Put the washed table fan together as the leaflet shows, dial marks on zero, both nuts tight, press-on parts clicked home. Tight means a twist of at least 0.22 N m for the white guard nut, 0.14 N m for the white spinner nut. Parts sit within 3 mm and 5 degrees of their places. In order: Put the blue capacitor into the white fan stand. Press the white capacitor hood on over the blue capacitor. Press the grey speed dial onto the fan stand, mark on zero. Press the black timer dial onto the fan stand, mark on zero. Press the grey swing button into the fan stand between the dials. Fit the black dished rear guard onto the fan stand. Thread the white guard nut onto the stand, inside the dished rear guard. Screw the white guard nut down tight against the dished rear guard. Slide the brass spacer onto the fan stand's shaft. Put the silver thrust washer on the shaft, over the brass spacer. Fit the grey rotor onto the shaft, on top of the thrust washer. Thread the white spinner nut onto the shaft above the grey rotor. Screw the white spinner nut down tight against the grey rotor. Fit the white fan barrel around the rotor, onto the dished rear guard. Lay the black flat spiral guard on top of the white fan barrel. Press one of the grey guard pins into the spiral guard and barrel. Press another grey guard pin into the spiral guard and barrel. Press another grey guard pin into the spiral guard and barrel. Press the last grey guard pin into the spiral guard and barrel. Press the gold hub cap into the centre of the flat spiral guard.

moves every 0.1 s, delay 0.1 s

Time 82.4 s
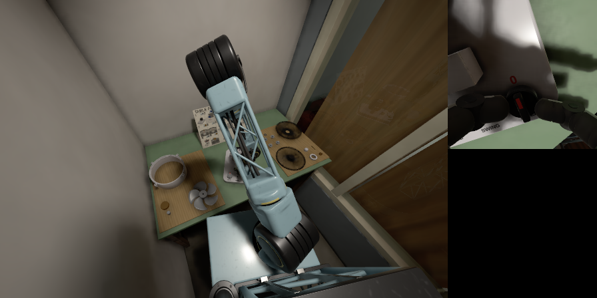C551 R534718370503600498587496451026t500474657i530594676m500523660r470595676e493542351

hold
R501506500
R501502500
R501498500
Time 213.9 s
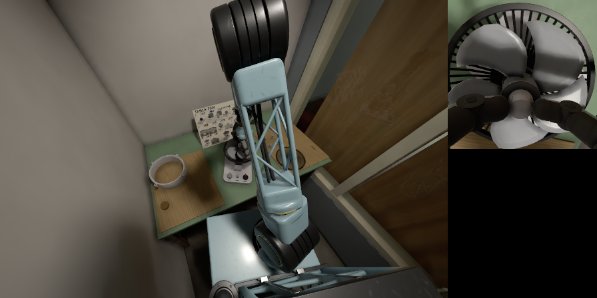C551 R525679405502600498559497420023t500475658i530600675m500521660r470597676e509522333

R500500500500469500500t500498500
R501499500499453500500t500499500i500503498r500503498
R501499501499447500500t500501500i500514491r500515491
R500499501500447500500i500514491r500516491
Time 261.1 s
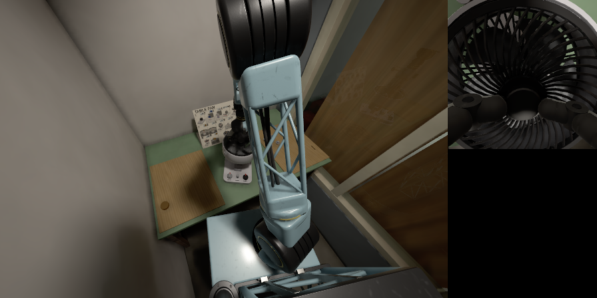C551 R524669405505600501599495515031t500472658i530599675m500527661r470595676e511516325

R500496500
R500499500
R500503500i500497501m500487493
R500506500
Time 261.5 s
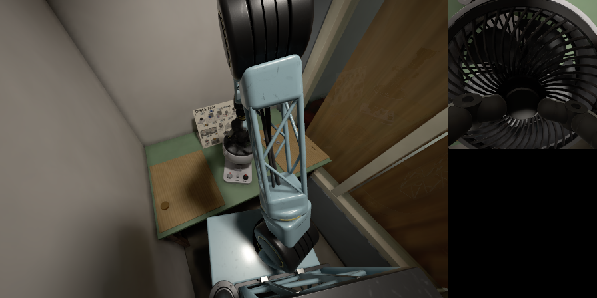C551 R524668405505600501599495515031t500472659i530598675m500526661r470595676e511516324

R500506500
R500506500
hold
hold
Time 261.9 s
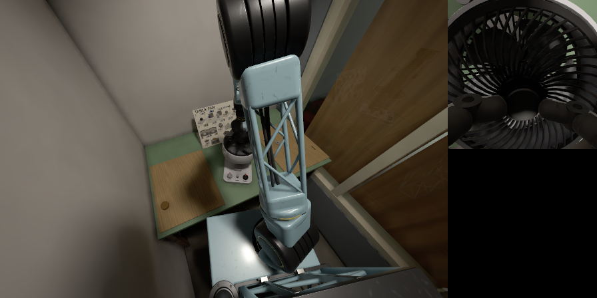C551 R524669406505600501599495515032t500472658i530595676m500527660r470595676e511516326

hold
R500502500
R500500500
R500500500
hold
R499501500
hold
R499501499
R499501498
R500501498
R501501498
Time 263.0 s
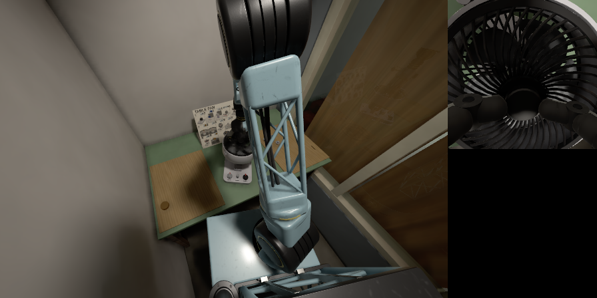C551 R524669405505600501599495515032t500472658i530595676m500527660r470595676e511516325

R502501499
R502501500
hold
R500501501
R499500501
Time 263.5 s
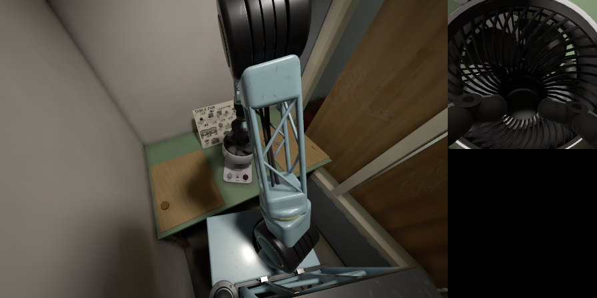C551 R524669405505600501599495515031t500472658i530595676m500526660r470595676e511516325

R498500500
hold
R499500498
R500500499
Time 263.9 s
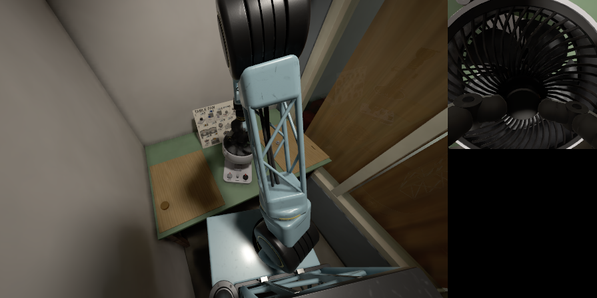C551 R524669406505600501599495515031t500472658i530595676m500527660r470595676e511516325

R501501500
R501502500
hold
R500502500
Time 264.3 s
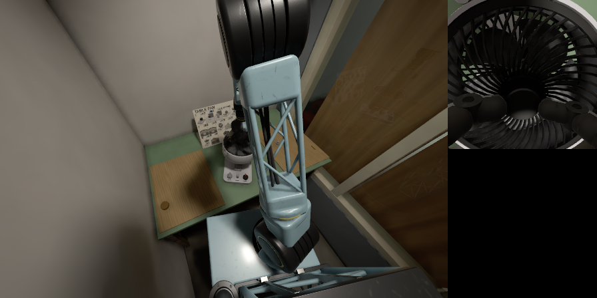C551 R524670405505600501599495515031t500472658i530595676m500527660r470595676e511517326

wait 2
R500501500t500504498m500493497
R500500500t500500501m500499500
Rt500499500m500501500
R500499500
R500495500t500498500m500502500
R501489500t500500499i500529481m500498500r500530480
R504480502500498500500m500495500
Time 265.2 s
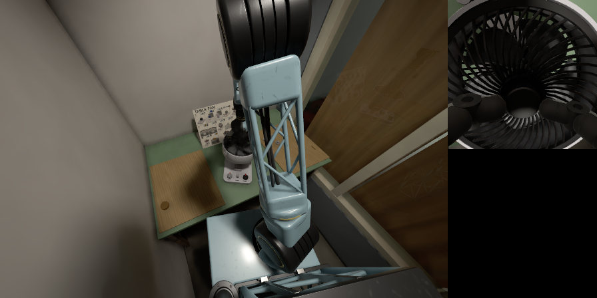C551 R524668405505600501599495515034t500471658i530596676m500528660r470595676e511516325

R509475507500494500500i500525483
R521485518500485500500m500499500
R533499529500477500500t500504499i500501500m500496498r500501500
R539509535500472500500t500501500i500501499m500498500r500501499
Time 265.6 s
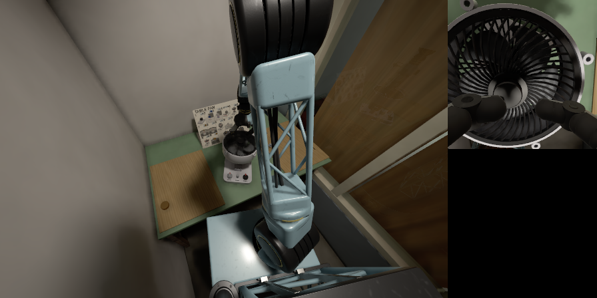C551 R530661411505600502596495529029t500471658i530625657m500524660r470624657e515514323

R540511536500472500500t500504500
R540511534500472500500t500501500i500500499m500498500r500499500
R541513536500471500500t500505498i500498502m500493497r500494505
R543513538501470500500t500502500i500503497m500500501r500501500
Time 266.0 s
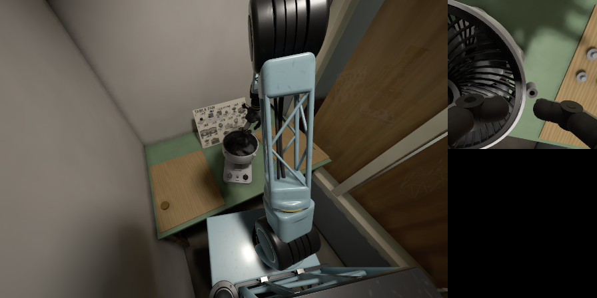C551 R546666425504600503576495565024t500474658i530621660m500521660r470624657e524519336

R544513538501469500500t500502500i500504497m500498500r500501500
R544514539501469500500t500500501i500505496m500504502r500503497
R544520539501469500500i500504496r500501499e534525534
R544528539501469500500i500502498
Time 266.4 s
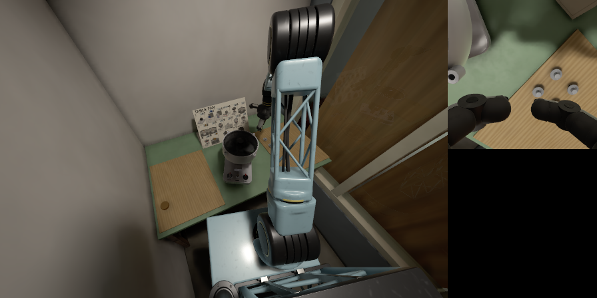C551 R564672441502600504541496591020t500476658i530624658m500520660r470624658e537527350

R540538535501472500500i500502498
R534548529501476500500r500504496
R524555521501483500500
R514558513502489500500
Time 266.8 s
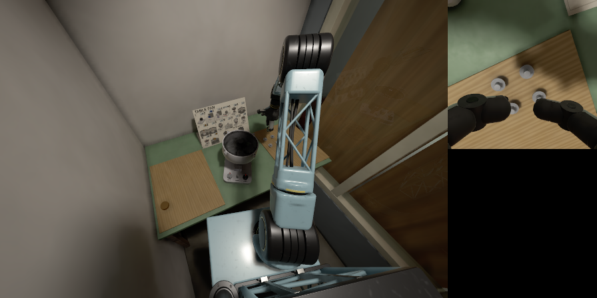C551 R579688454500600504503496600022t500476658i530623659m500522660r470622660e552542365

R506552507502495500500r500503497
R502540502
R499523501501500500500
R499509500
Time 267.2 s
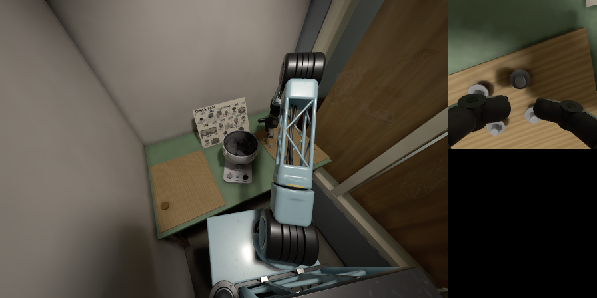C551 R582708456500600504497496600022t500476658i530623659m500522660r470621660e558555375

R500502500r500503497
hold
hold
Rr500503497
hold
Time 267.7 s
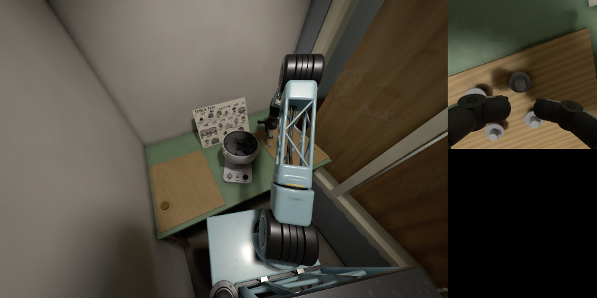C551 R582709457500600505497495600022t500476658i530623659m500522660r470620662e559556376

hold
R500510499r500503497
R500520499
R500523499r500503497
R500518501r500503497
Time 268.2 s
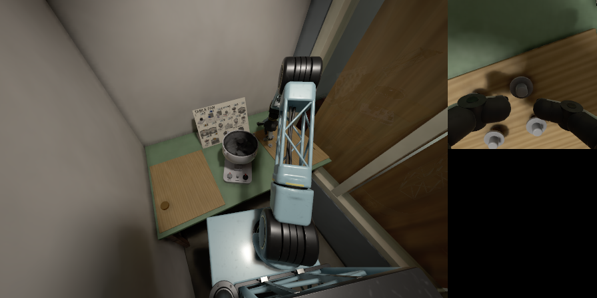C551 R582714456500600505497495600022t500476658i530623659m500522660r470618663e559559377

R500514500r500503497
R500512500
R500507500r500505496
Rr500506495
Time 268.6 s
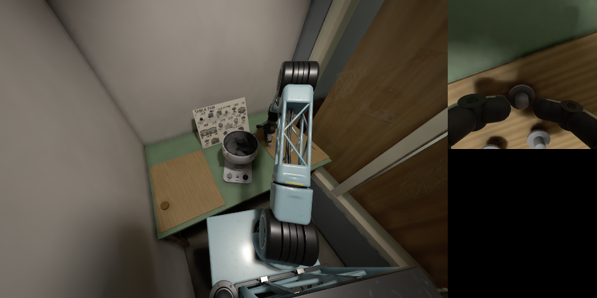C551 R582720456500600505497495600022t500476658i530623659m500522660r470615665e560563380

hold
Rt500503500i500502498m500496500r500507494
Rt500505500m500495500
Rm500495500
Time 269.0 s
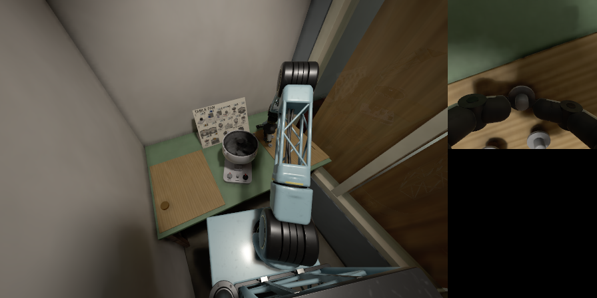C551 R582720456500600505497495600020t500477658i530623659m500520660r470620661e560563380

Rt500504500m500495500
Rt500503500m500495500
Rt500503500m500495500
Rt500504500m500495500
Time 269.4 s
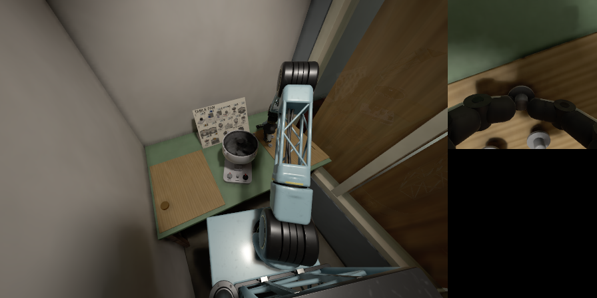C551 R582720456500600505497495600010t500481658i530622659m500514660r470624657e560563380

Rt500504500m500500499
R500501499t500501499i500502498m500497498
Rt500501498i500499500m500494496r500497502
Ri500498501r500496504
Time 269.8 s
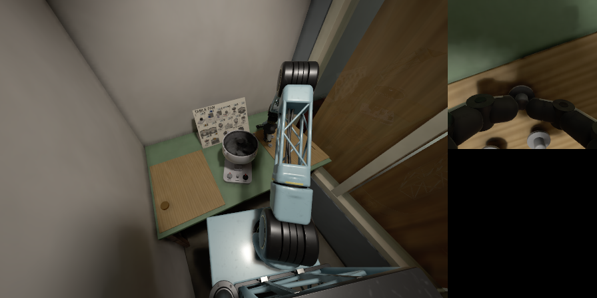C551 R582720456500600505497495600007t500483658i530622660m500514660r470624657e560563380

Rt500502499i500498501r500495504
Ri500501500m500494498r500493505
Rt500503499i500502499r500494505
Rt500504498i500501499m500493497r500492506
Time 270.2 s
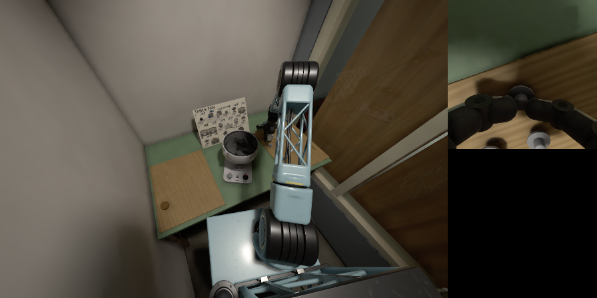C551 R582720456500600505497495600007t500482658i530616665m500513660r470617663e560563380

R500499500i500497502m500492497r500492505
R500495500i500495503m500491496r500494504
R500486500t500505497i500494504m500490496r500494504
R500474499t500506497i500493505m500490495r500493504
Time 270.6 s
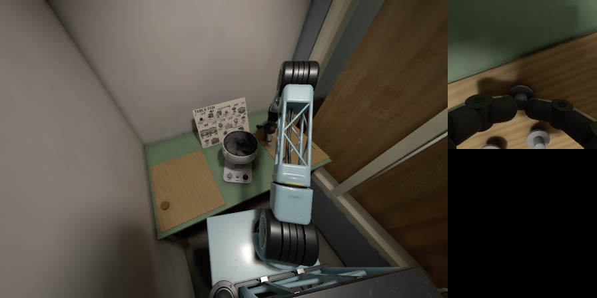C551 R582718456500600505497495600007t500482658i530613666m500512660r470609669e560563380

R497461497500499500500t500507496i500492505m500489494
R493448494500497500500t500508496i500492505m500488494r500494503
R487441489500495500500r500493503
R481439483499493500500i500495503r500493503
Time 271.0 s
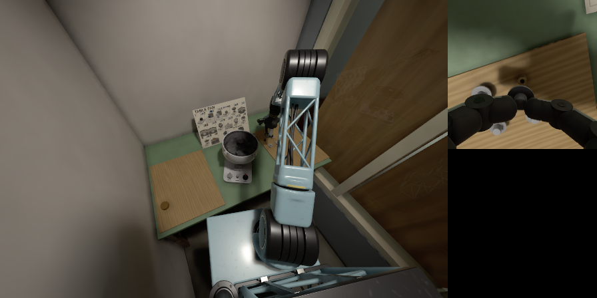C551 R580701455500600506494494600007t500482658i530604672m500512660r470602673e558553373

R475444477498491500500
R469449472498490500500
R465453468498488500500i500498501m500488493r500498501
R463454467498487500500
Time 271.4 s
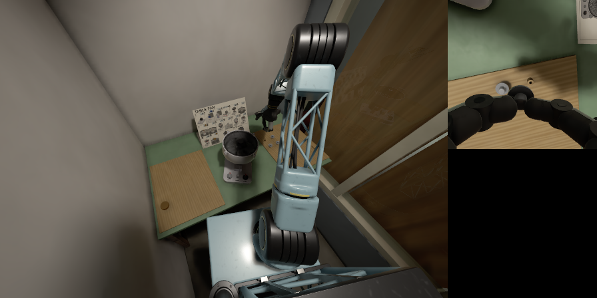C551 R570679445500600505481495598006t500482658i530601674m500512661r470596675e553535359

R463455467498487500500
R464455467498488500500
R465460468498488500500i500498501
R468468471498489500500
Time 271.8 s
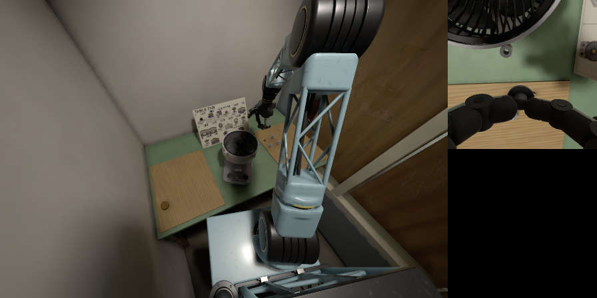C551 R555660432499600504464496593006t500482658i530600675m500512661r470595676e547520341

R476485479498492500500
R487505490499496500500
R496515498
R500511500
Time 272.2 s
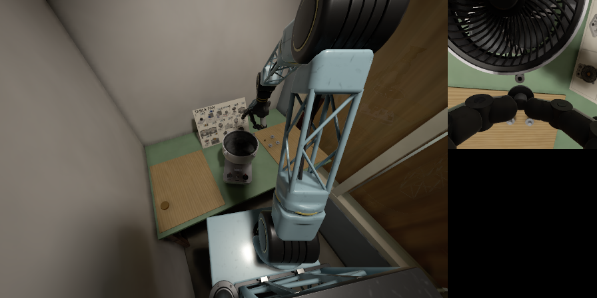C551 R547657424499600503455497589006t500482658i530598675m500512661r470595676e544515331

hold
hold
hold
hold
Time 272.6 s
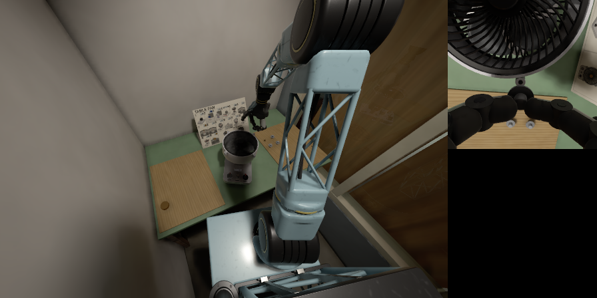C551 R547658424499600503455497589006t500482658i530598675m500512661r470595676e544516333

hold
R500509500500499500500
R501518501
R501520501
R500514500
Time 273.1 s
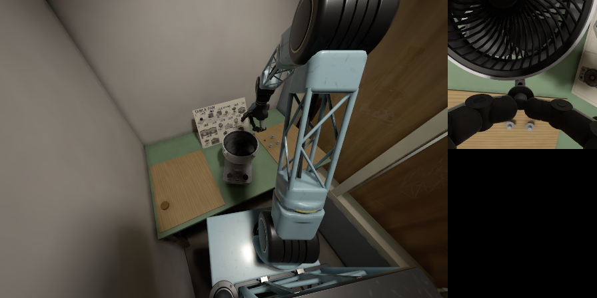C551 R547661425499600503455497589006t500482658i530598675m500512661r470595676e544517335

R500510499
R500509499
R500507500
hold
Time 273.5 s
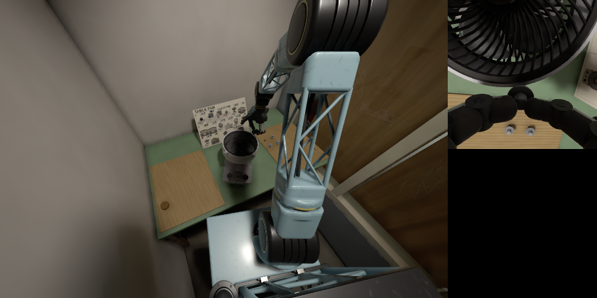C551 R547667424499600502455497589006t500482658i530598675m500512661r470595676e544519338

hold
hold
R500504500t500510494m500486492r500501500
R500508500t500514492i500500499m500479487
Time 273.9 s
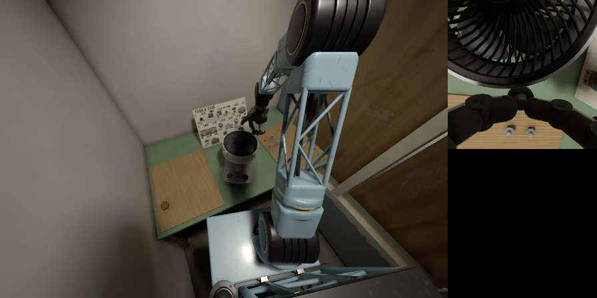C551 R547667424499600503455497589006t500482658i530598675m500512661r470595676e544519338

R500510500t500515491m500478486
R500511500i500499500m500477486r500499500
R500513500i500498501
R500515500
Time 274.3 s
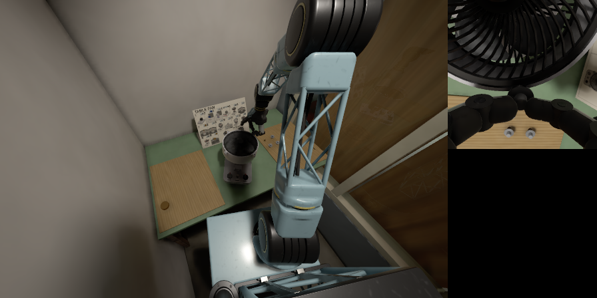C551 R547669425499600503455497589007t500483658i530597675m500513660r470596676e544520340

hold
hold
R500507499
R500503499
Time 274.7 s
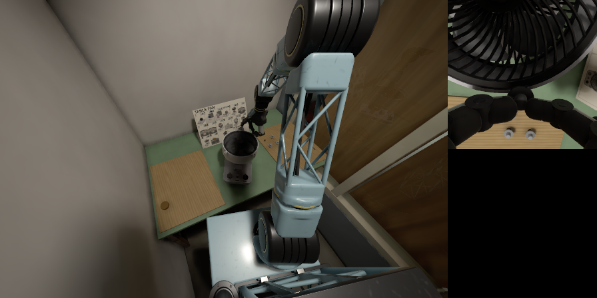C551 R547670425499600503455497589007t500482657i530595676m500513660r470595676e544520341

R500499499
R500496500
R500496500i500499500m500477484r500500501
hold
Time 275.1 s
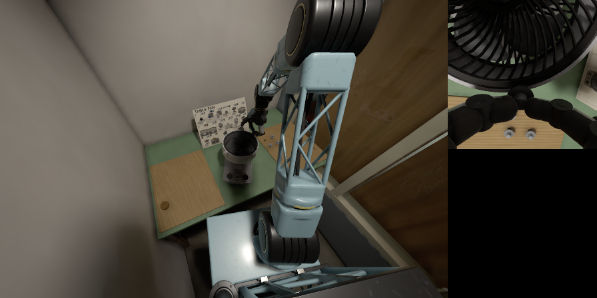C551 R547670424499600503455497589006t500483659i530595676m500512661r470595676e545520340

hold
R500499500t500508496m500487493r500499500
R500502500t500500499i500501500m500499500r500500499e496501502
Rt500499500m500501500
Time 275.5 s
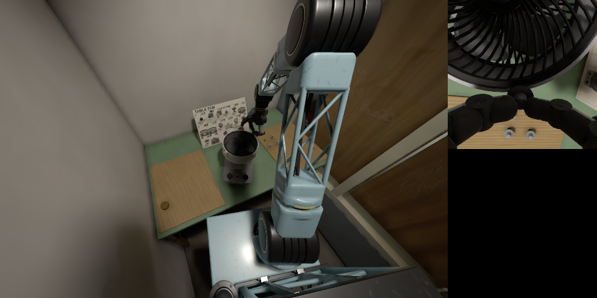C551 R547670425499600503455497589006t500483659i530594676m500512661r470595677e545520340

R500501499
R500496499t500499500m500502500
R501491500t500498500m500502500
R507489503t500495500i500503498m500506500r500504499
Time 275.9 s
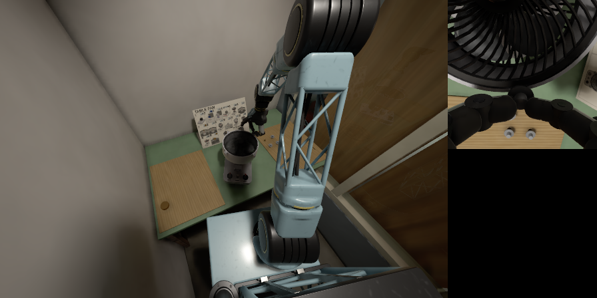C551 R547669424499600503455497589008t500482659i530595676m500513661r470595676e543519339

R516494506t500493499i500516491m500509499r500516492
R531513512i500520489r500520489
R542533516t500498499i500520488r500519488
R549546519500500501500i500515489r500515489
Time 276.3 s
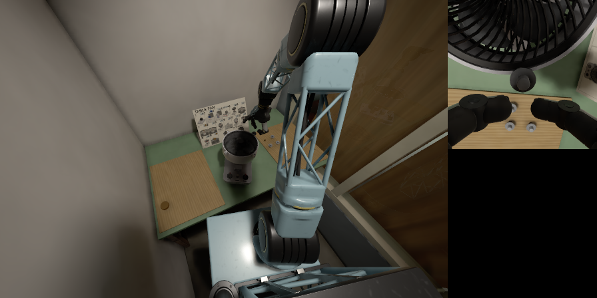C551 R554668427499600503454497589021t500476658i530608669m500520661r470608670e546520341

R550547519501500501500i500508494r500510492
R550546518i500505496
R548546518502500500500i500504496m500499500r500503497
R545546518i500503497r500502498
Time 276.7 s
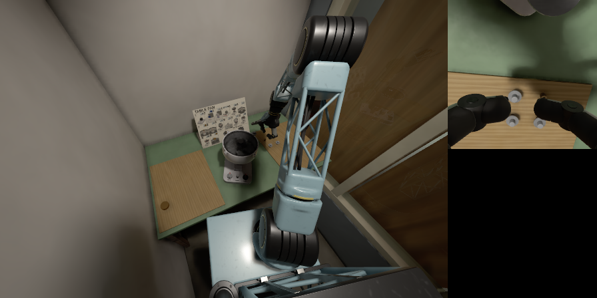C551 R574687434498600502454497589023t500476657i530621660m500522660r470623659e558533356

R539543515
R524537509
R509529504i500501499
R501516500
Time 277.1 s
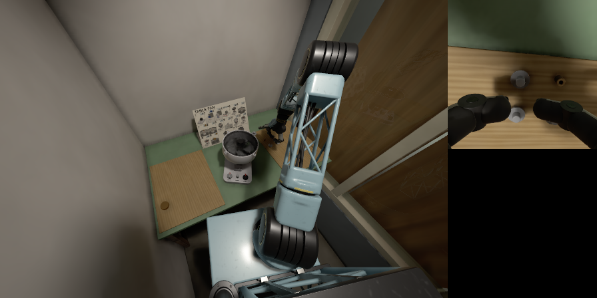C551 R589705440498600503455496589022t500476657i530624657m500521660r470624657e569547366

R499505500
hold
hold
hold
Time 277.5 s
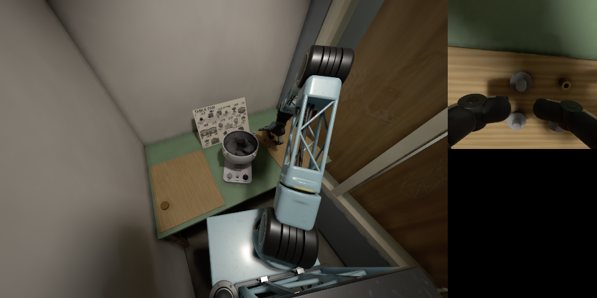C551 R589709440498600504454496589022t500476657i530625657m500521660r470624657e570549368

R500511500501501501500
R500521500
R500524500
R499518501
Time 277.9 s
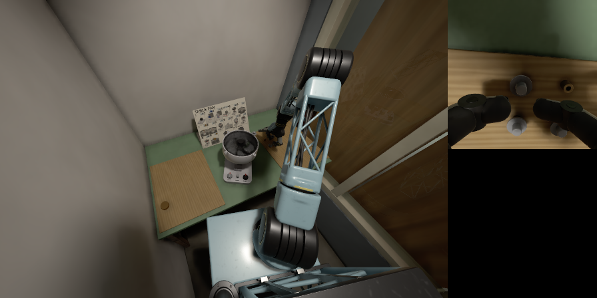C551 R590713440497600505455495589022t500476657i530625657m500521660r470624657e572552370

R500514500
R500512500
R500507500
hold
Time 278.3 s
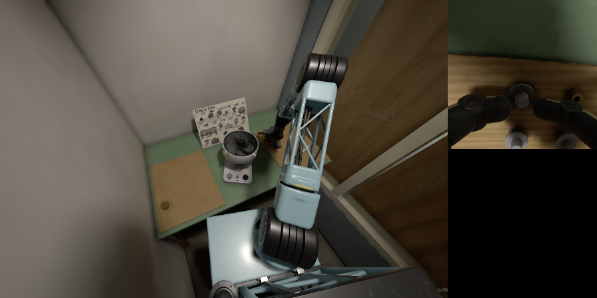C551 R589719440497600505455495589022t500476657i530625657m500521660r470624657e573556373

hold
Rt500503501m500496500
Rt500505501m500495500
Rt500505500m500495500
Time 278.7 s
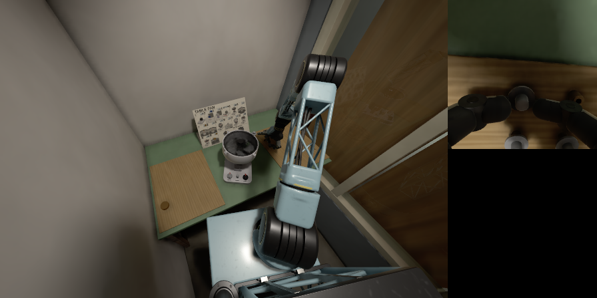C551 R589720441497600505455495589019t500477658i530625657m500520660r470624657e573556373

Rt500504500m500495500
Rt500504500m500495500
Rm500495500
Rt500504500m500498500
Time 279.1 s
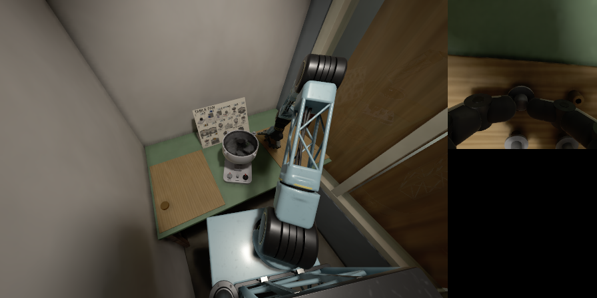C551 R589720441497600505455495589009t500482658i530625657m500514661r470624657e573556373

Rt500501498i500499501m500496497r500499501
Rt500502497i500495505m500495496r500495505
Rt500503497i500494505m500493496r500493506
Ri500493506m500494498r500493506
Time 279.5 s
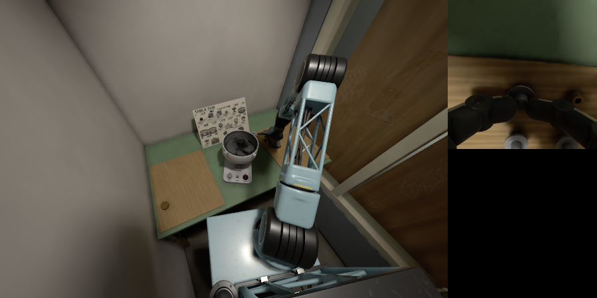C551 R589720441497600505455495589007t500482658i530623659m500513659r470622659e573556373

hold
Rt500504498i500493505m500493497r500495504
Ri500493505m500492497r500495503
Rt500505498i500493505m500491496r500495503
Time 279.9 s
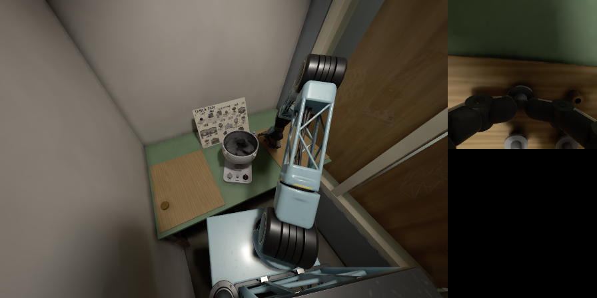C551 R589720441497600505455495589007t500482658i530615665m500513660r470616665e573556373

R500498500i500493505r500495503
R500495500t500506497i500493504m500490495r500492505
R500485499
R499471499500501500500t500508496i500495503m500489494r500492505
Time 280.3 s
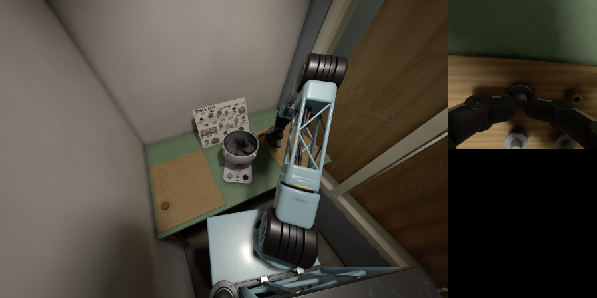C551 R589719441497600505455495589007t500482658i530606671m500512660r470608669e572556372

R495457493500505500500i500493504m500488494r500492504
R487447484500512500500
R478446473499519500500r500494503
R471450463499526500500i500497501r500495502
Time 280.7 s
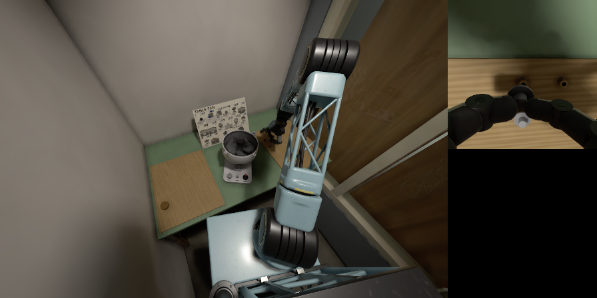C551 R586700436498600506466494594007t500482658i530600674m500512660r470599674e568544364

R466456458499530500500
R465458456498532500500i500497501r500497501
R465459455498532500500
R466460456498531500500
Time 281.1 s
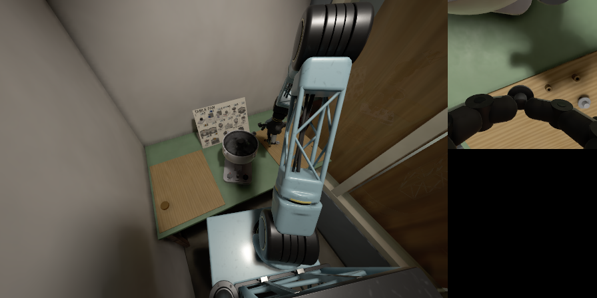C551 R573682419500600506507494600006t500482658i530597675m500512660r470595676e552525348

R466461457498531501500
R467461459498530501500
R468463460498529500500
R469464461498528500500
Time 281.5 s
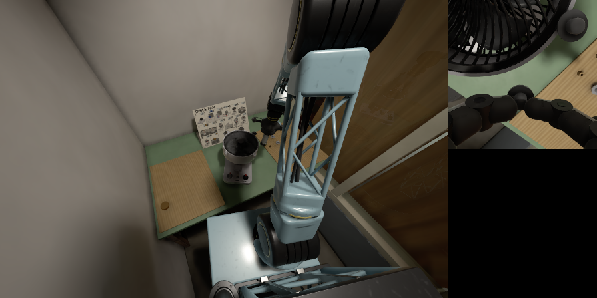C551 R559666402501600505549495587006t500482658i530596676m500512661r470595676e538512326

R470466462498527500500
R472474464498526501500
R474485466499525501500
R482502476499517500500
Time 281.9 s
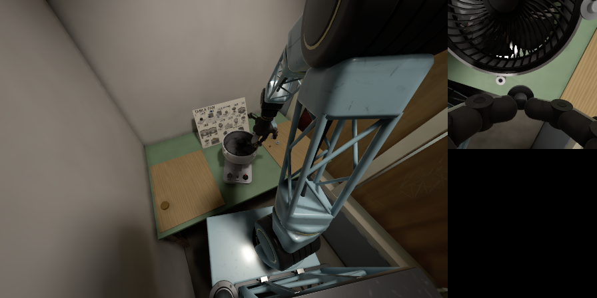C551 R547654387502600503578496563006t500482658i530596676m500512661r470595676e535504304

R491516489499507500500
R498517499
hold
hold
